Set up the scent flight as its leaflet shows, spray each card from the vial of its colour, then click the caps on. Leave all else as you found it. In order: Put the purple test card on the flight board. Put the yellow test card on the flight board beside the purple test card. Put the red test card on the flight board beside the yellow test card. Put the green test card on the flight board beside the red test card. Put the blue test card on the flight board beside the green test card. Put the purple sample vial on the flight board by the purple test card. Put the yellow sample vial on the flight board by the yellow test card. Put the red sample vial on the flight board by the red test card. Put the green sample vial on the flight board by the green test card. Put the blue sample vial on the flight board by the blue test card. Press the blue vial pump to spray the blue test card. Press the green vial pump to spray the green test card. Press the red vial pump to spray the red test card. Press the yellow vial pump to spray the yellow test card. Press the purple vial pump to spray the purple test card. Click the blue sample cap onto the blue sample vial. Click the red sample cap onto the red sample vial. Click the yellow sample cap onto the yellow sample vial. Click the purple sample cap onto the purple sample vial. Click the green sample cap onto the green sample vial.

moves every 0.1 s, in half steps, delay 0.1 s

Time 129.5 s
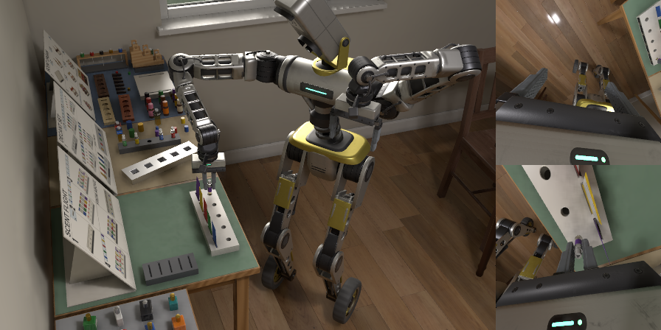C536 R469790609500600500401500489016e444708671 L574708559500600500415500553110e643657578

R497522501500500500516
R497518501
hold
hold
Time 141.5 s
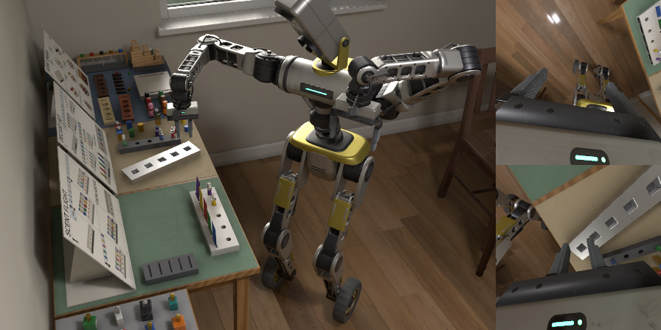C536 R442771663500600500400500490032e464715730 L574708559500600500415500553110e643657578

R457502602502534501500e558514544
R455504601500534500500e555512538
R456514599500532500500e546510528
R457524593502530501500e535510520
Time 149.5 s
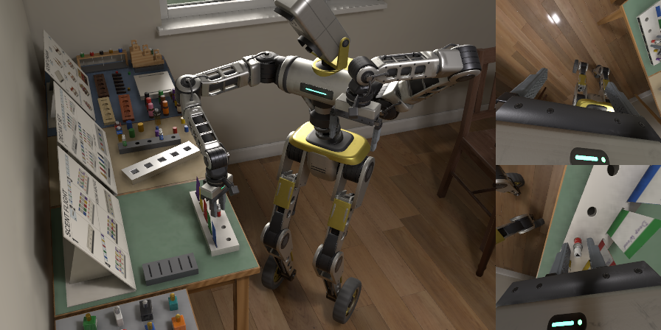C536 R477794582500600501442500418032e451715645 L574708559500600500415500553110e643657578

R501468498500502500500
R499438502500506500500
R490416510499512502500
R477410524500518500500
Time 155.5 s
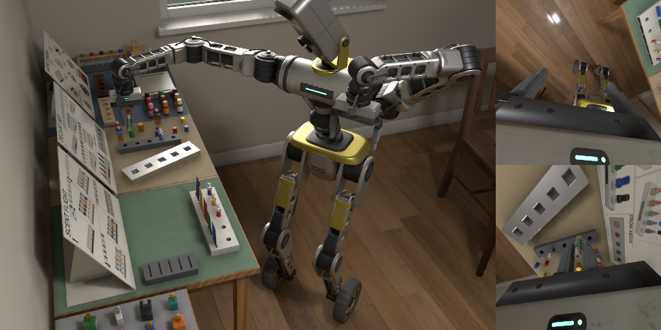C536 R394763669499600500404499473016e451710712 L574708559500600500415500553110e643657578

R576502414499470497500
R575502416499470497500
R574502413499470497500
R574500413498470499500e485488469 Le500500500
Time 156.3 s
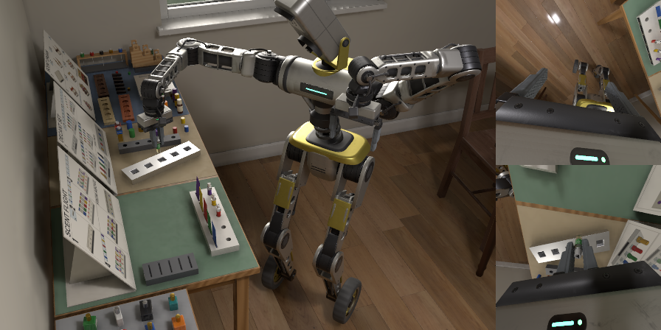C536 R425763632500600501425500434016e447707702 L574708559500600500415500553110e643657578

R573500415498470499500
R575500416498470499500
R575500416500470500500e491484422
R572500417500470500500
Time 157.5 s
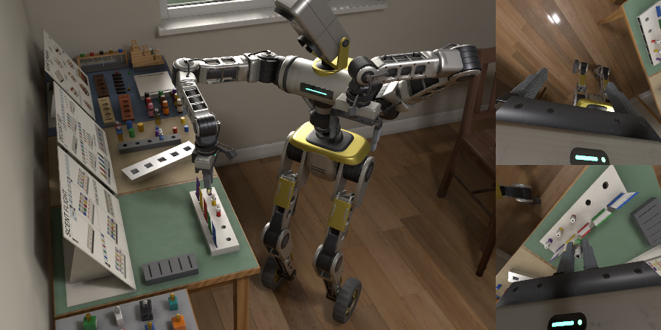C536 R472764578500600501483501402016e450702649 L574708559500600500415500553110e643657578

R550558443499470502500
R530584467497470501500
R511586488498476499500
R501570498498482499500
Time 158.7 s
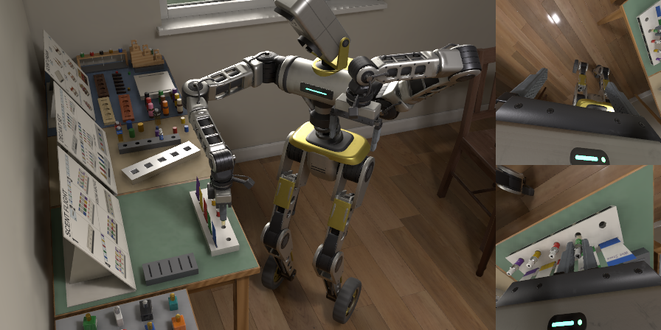C536 R482786568500600500511500401016e458714634 L574708559500600500415500553110e643657578

R498514503
R498516503
R500514500
R500512500
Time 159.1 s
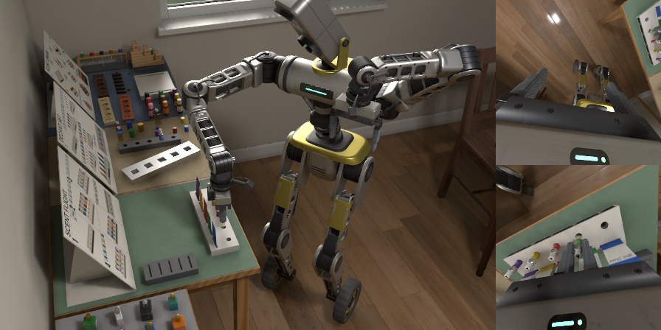C536 R482789568500600500511500401016e458715634 L574708559500600500415500553110e643657578

R500512500
R500508500
hold
hold
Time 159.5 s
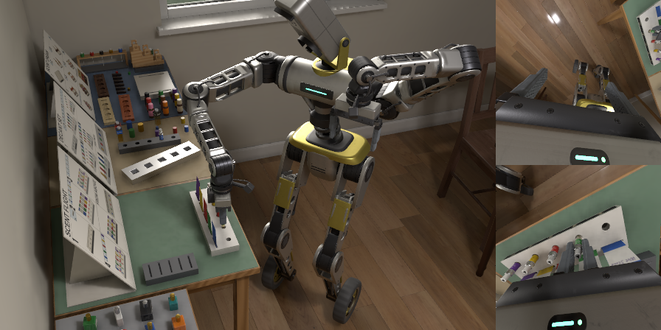C536 R482790568500600500511500401016e459716634 L574708559500600500415500553110e643657578

hold
R501512498
R501522498500500500516
R501518498
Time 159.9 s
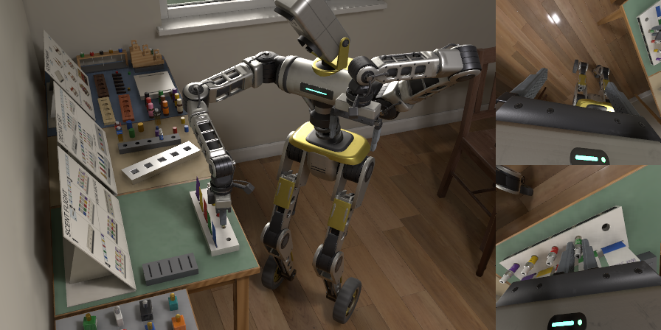C536 R482792568500600500511500401018e459716633 L574708559500600500415500553110e643657578

R498506499
hold
R500496500
R500472500500502500500
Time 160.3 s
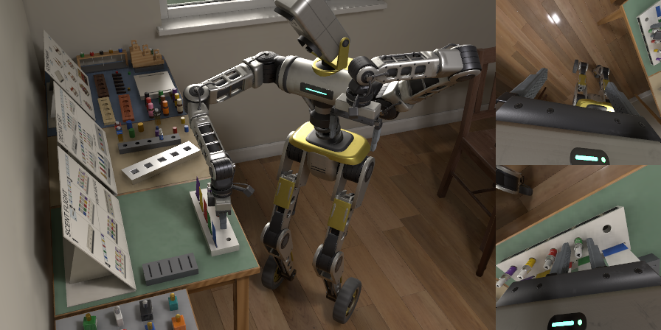C536 R482793568500600500511500401032e459717633 L574708559500600500415500553110e643657578

R499442502500504500500
R495418509500508500500
R489410524500512500500e479448529 Le498500499
R474428550500516500500
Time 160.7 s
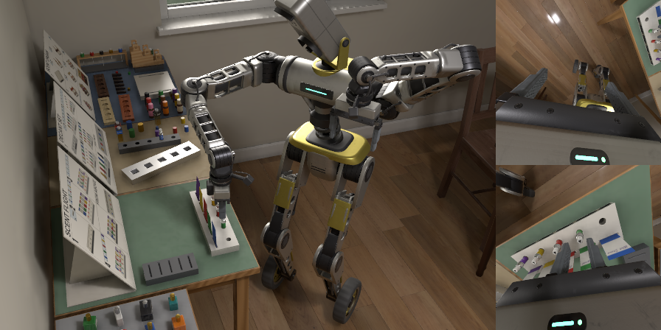C536 R481780569500600500506500400032e457712635 L574708559500600500415500553110e643657578

R460456576500516500500
R451480592500516500500
R451492596500516500500
R451498596503514499500
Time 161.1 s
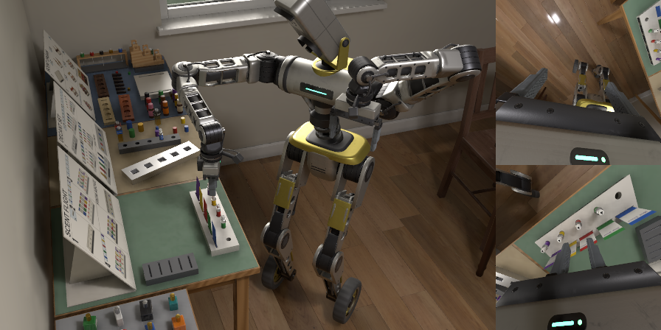C536 R471771588500600499493499400032e447705655 L574708559500600500415500553110e643657578

R451500596503514499500
R451502596500516500500
R451502596500516500500
R449500595503516499500
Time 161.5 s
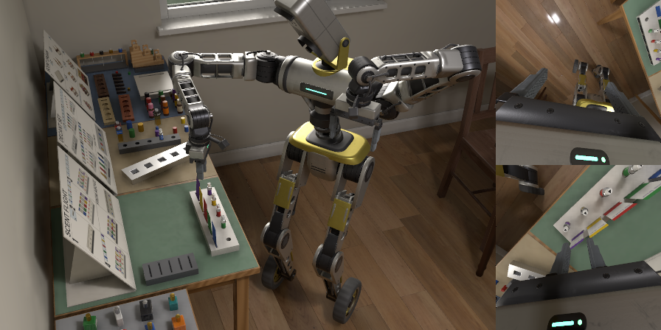C536 R462771606500600499483499401032e444706672 L574708559500600500415500553110e643657578

R449500595503516499500
R451500596500516500500
R451500596500514500500
R451500596502514501500
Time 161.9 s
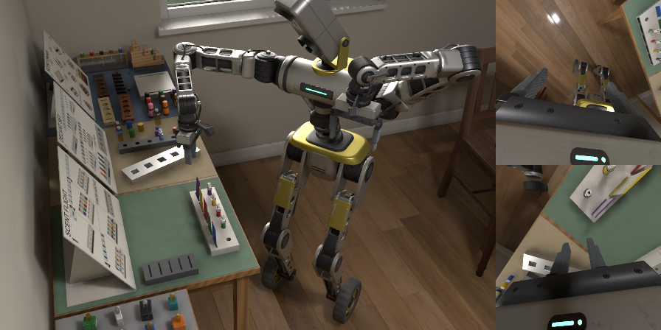C536 R451771626500600499472499404032e445708695 L574708559500600500415500553110e643657578

R452500594502516501500
R450500593502516501500
R449500595500516500500
R449500595500516500500e549516571
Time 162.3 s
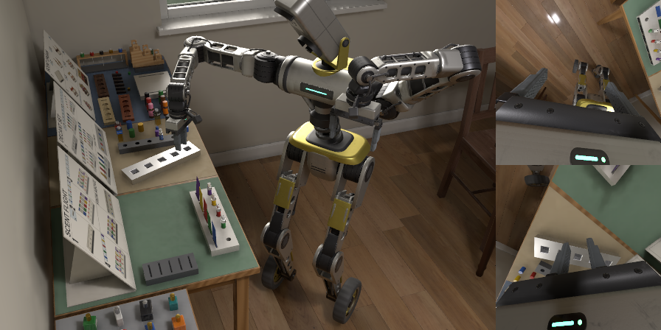C536 R441771646500600500461499408032e453711715 L574708559500600500415500553110e643657578

R451500596500514500500e549520560
R451500596502514501500e547518554
R451502596502516501500e543510545
R451502596503516499500e540510539
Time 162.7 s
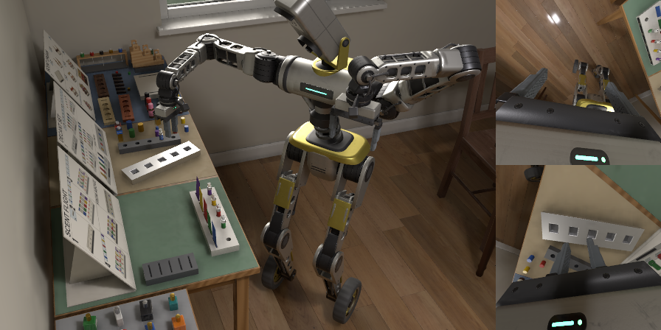C536 R430771667500600499451499413032e464714729 L574708559500600500415500553110e643657578

R450504593500516500500e535506531
R451514592500516500500e528508523
R455526587502514501500
R466538564502512501500
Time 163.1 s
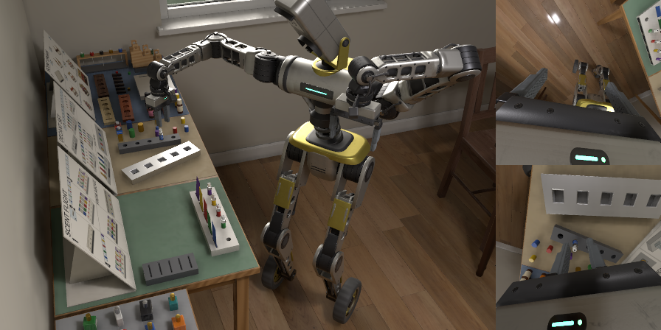C536 R419773687500600499441500419032e471716736 L574708559500600500415500553110e643657578

R480544539502510501500
R491534516
R498518503
hold
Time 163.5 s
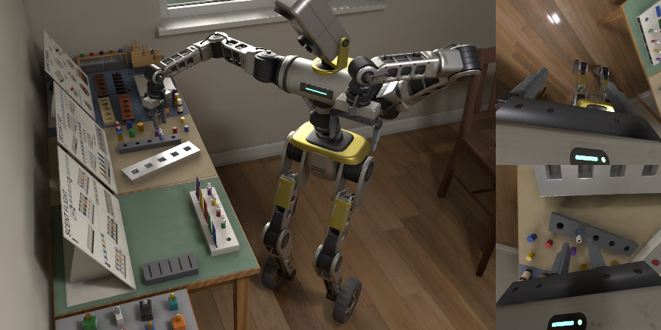C536 R416781694500600500437500422032e473716738 L574708559500600500415500553110e643657578

hold
hold
hold
hold
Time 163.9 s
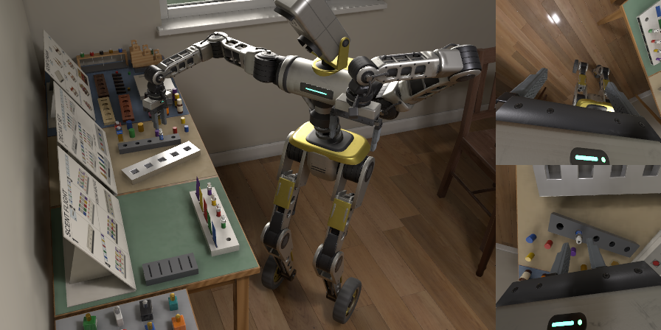C536 R416781694500600500437500422032e473716737 L574708559500600500415500553110e643657578

R498516499
R498534499
R498548499e492506493
R499550502
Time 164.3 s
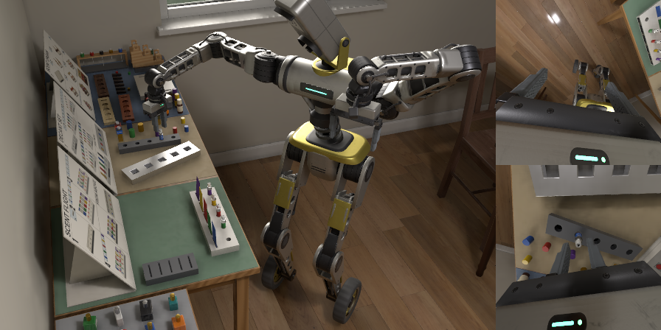C536 R415786694500600500437500422032e472716737 L574708559500600500415500553110e643657578

R500538500
R500522500
hold
R500502500498500499500
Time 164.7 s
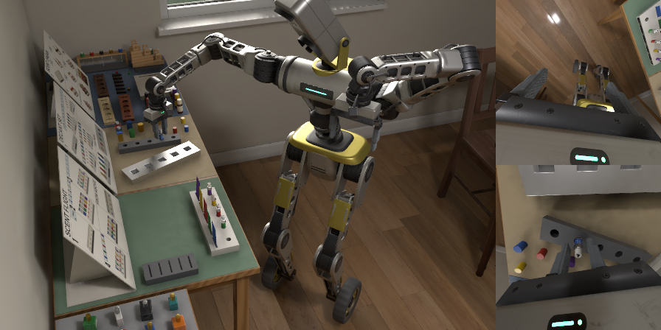C536 R415793694500600500437500422032e470716736 L574708559500600500415500553110e643657578

hold
R500500500500500500468
hold
hold
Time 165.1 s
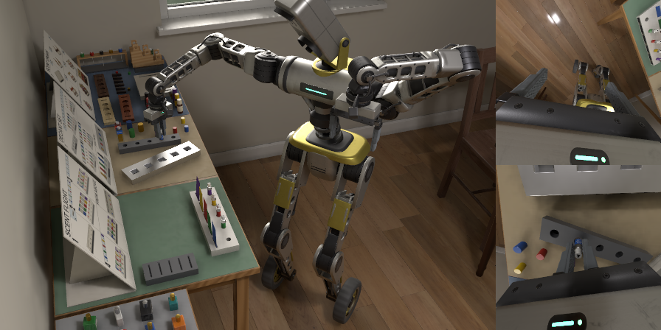C536 R415793694500600500437500422016e470716736 L574708559500600500415500553110e643657578

hold
R500484500
R500454500500498500500
R500424500500492500500e513504510
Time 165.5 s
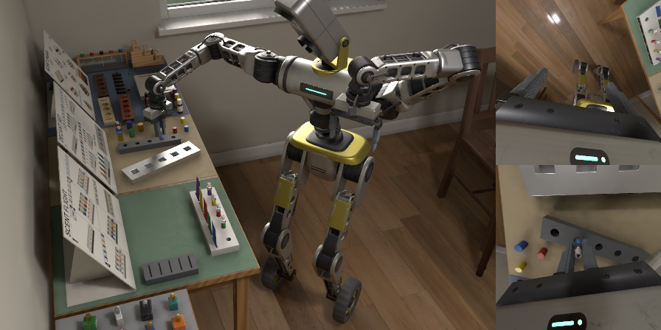C536 R415789694500600500438500422016e471716736 L574708559500600500415500553110e643657578

R500402500500482500500
R508398486500478500500
R522408462501476498500
R533432434501476498500e479498484
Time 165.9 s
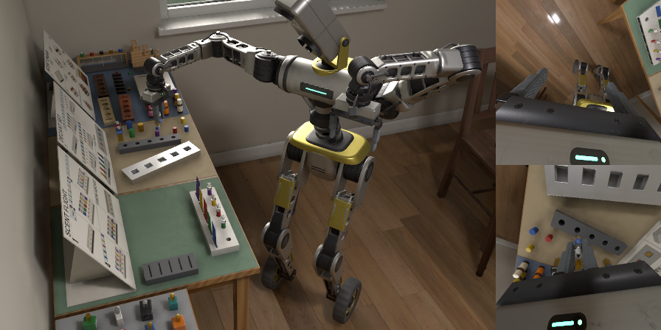C536 R417771692499600499447499415016e473716738 L574708559500600500415500553110e643657578

R543462412501476498500
R549484401500476500500
R552496399500476500500
R553500397498476499500
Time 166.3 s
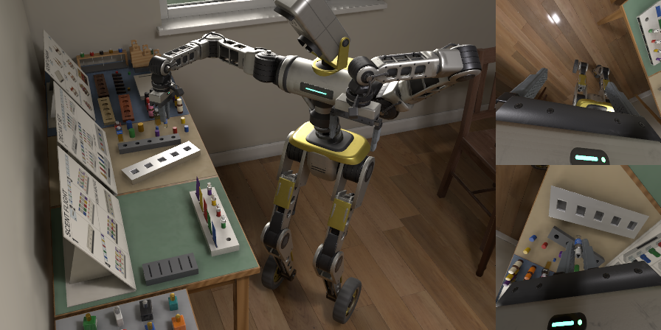C536 R426763674499600500464500407016e468715734 L574708559500600500415500553110e643657578

R552502396498476499500
R551500398498476499500
R551500398500476500500
R551500398500476500500
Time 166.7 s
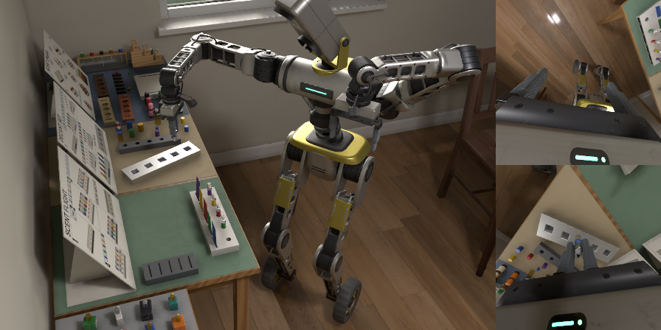C536 R437763652500600500481500402016e458711723 L574708559500600500415500553110e643657578

R552500399498476499500
R552500399498476499500
R551500398500476500500e465482400
R551500398500476500500e472478395
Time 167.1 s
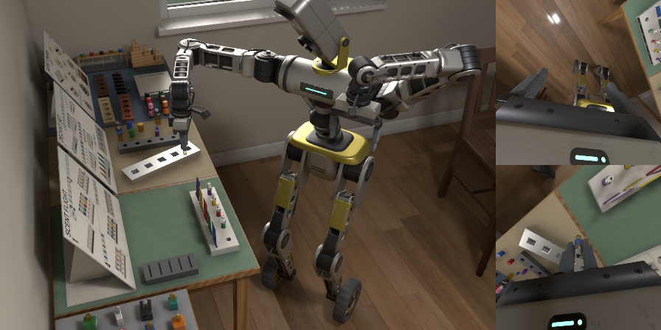C536 R448763630500600500498500400016e448709705 L574708559500600500415500553110e643657578

R551498398498476499500
R552498399498476499500
R552498399500476500500
R551500398500476500500
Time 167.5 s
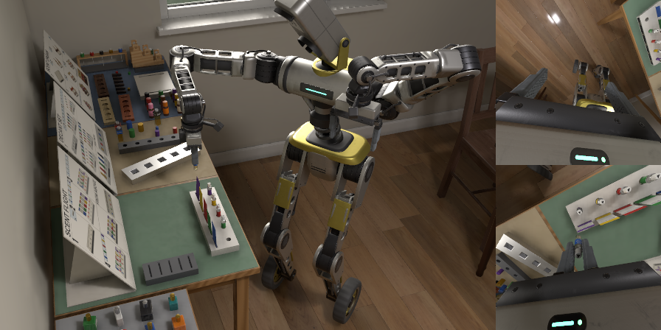C536 R459763608500600500516500401016e443705681 L574708559500600500415500553110e643657578

R551502398498476499500
R551500398498476499500
R552500399497476501500
R551500398497476501500e541494399
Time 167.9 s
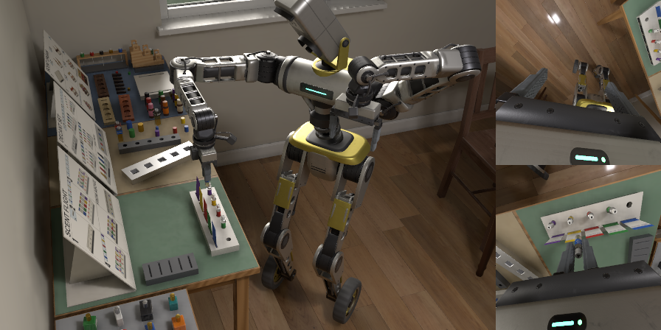C536 R470763586501600501533500406016e447704657 L574708559500600500415500553110e643657578

R550500399499476502500
R550506399500476500500
R550518399498476499500
R540542417497476501500
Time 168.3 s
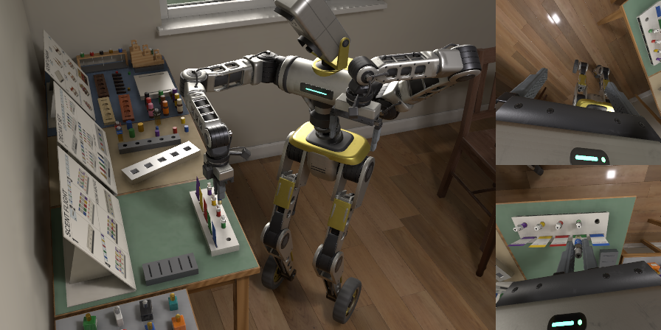C536 R481764565501600501550500413016e457704635 L574708559500600500415500553110e643657578

R527574444499476502500
R512588470499480502500
R501582489498484499500
R498558499498488499500
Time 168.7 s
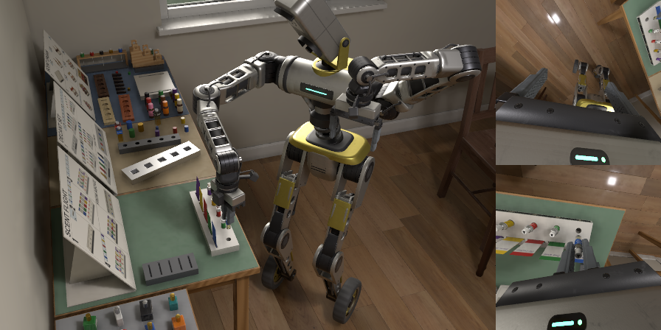C536 R487779554500600501563500422016e468712623 L574708559500600500415500553110e643657578

R496534503
R499516502
hold
hold
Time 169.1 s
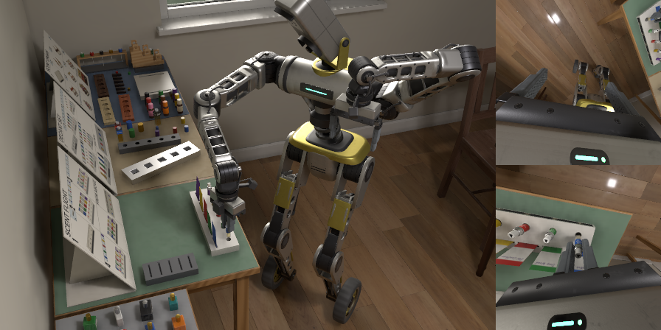C536 R486786554500600500566500425016e469717623 L574708559500600500415500553110e643657578

hold
hold
hold
R498506499
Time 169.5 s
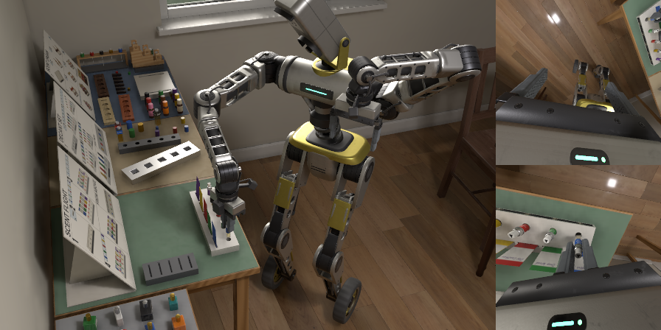C536 R486786554500600500566500425016e469717623 L574708559500600500415500553110e643657578

R498514499
R500516500
R500514500
R500512500
